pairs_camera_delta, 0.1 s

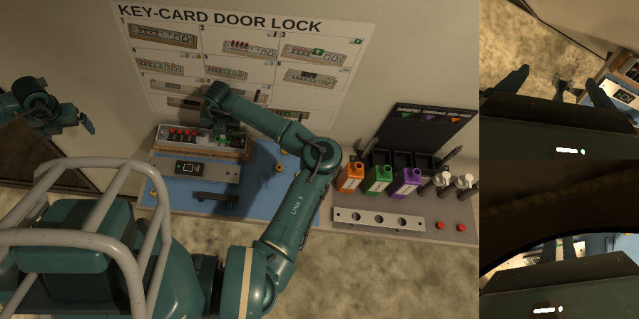R -50 -83 1084, 2 36 93, 99 10 -7, 13. L -480 -76 1011, -1 36 93, 99 -12 6, 110. Base. Camera 1034, 0 -44 -90

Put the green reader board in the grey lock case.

R: position x=-48 y=-4 z=+17 rotation rx=-0.1 ry=-0.1 rz=+0.0 grip=-4 | L: position x=+0 y=+0 z=+0 rotation rx=+0.0 ry=+0.1 rz=+0.0 | base forward=+0 left=+0 turn_left=+0.0
